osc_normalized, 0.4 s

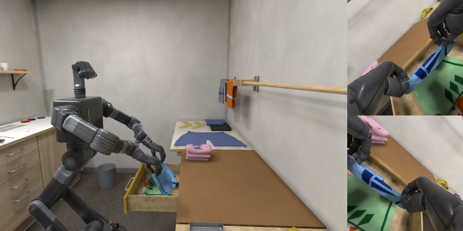R 463 -76 835, 23 2 -97, 97 7 23, 0, tips 17 44 122, 21 58 125, 4 58 125, -13 53 122, -28 55 110. L 462 103 836, 23 -7 -97, -93 28 -24, 0, tips 17 -44 122, 21 -59 125, 4 -57 125, -12 -53 122, -27 -55 109. Base. Camera 656 -1221 1390, -7 98 -18, 100 7 -1

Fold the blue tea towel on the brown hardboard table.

[0.117, 0.000, 0.290, 0.000, -0.022, 0.000, 1.00, 0.000, 0.000, 0.000, 0.000, 0.000, 0.000, 0.000, 0.000, 0.000, 0.000, 0.000, 0.000, 0.000, 0.000, 0.000, 0.115, 0.002, 0.288, -0.003, -0.032, 0.001, 1.00, 0.000, 0.000, 0.000, 0.000, 0.000, 0.000, 0.000, 0.000, 0.000, 0.000, 0.000, 0.000, 0.000, 0.000, 0.000, 0.000, 0.000, 0.000]
